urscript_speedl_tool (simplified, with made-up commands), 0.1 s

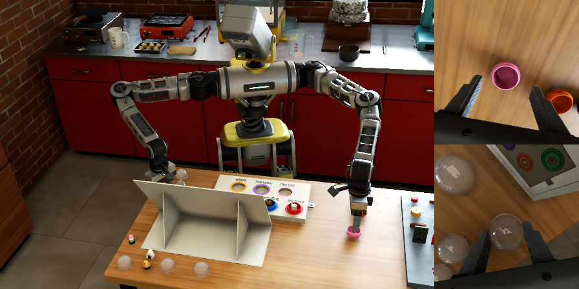R -279 1155 1434, 0 100 0, -70 0 -71, 46. L 383 1126 1212, 0 100 0, 17 0 99, 68. Base. Camera 2034, -4 55 84, 100 7 0

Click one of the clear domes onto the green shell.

right: speedl(in_tool([0.132, -0.090, -0.111, 0.00, 0.00, 0.00]), a=5)
right: rq_move(172)
left: speedl(in_tool([0.000, 0.000, 0.000, 0.00, 0.00, 0.00]), a=5)
left: rq_move(96)
set_base([0.000, 0.000, 0.00])
